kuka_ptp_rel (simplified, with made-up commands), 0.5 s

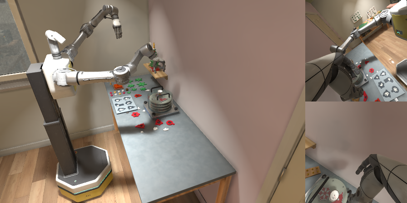R joints 82 39 -61 79 56 -79 57, 825 -124 1203, 1 0 -100, 100 -3 1, 40, tips 12 13 134, 16 90 135, 7 47 80, -11 43 71. L joints 100 76 -53 88 137 -95 -36, 567 277 1437, 1 0 -100, -4 100 0, 38, tips 14 -24 134, 25 -78 136, 7 -78 136, -11 -78 131. Torso joints 811. Base. Camera 269 -1566 1845, 27 81 -52, 94 -34 -3

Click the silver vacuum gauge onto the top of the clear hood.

END
